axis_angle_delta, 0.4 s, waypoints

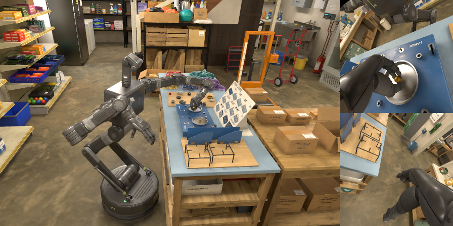R 391 -401 242, 0 0 -100, 99 17 0, 96, tips 15 -12 123, 21 106 124, 4 106 125, -13 107 122, -28 104 102. L 425 362 70, 0 0 -100, 55 84 0, 15, tips 16 -33 124, 24 -63 125, 6 -63 125, -10 -41 58, -21 -40 52. Base. Camera 919 -1264 962, -35 80 -49, 91 42 3

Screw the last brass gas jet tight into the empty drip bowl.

right position: 0.0 0.0 0.0; rotation: -0.16 -0.99 -0.03 0.1
left position: 0.0 -0.1 0.0; rotation: 0.00 0.00 1.00 21.4; thumb: -0.1 0.0 -0.1; index: 0.0 0.0 0.0; middle: 0.0 0.1 0.0; ring: 0.0 0.0 -0.1; little: 0.1 0.0 0.0
base: 0.0 0.0 0.0
